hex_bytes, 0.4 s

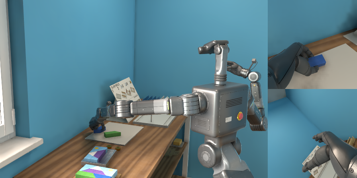R 596 276 2098, -100 -8 0, 3 -29 96, 96, tips 15 -12 123, 21 106 124, 4 106 125, -13 107 122, -28 104 102. L -210 700 1985, 26 82 51, 89 0 -45, 19, tips 15 -22 125, 15 -69 126, 6 -43 74, -10 -40 65, -21 -39 59. Base. Camera 736, 0 21 98, 100 -2 0

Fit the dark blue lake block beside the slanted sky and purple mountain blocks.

7FE8028038008008000008008008008008008008008008008008008008008008008278107C2800800800F6C80C7A57E580C8687E08017FF7D18018017D280D8067D7800800800
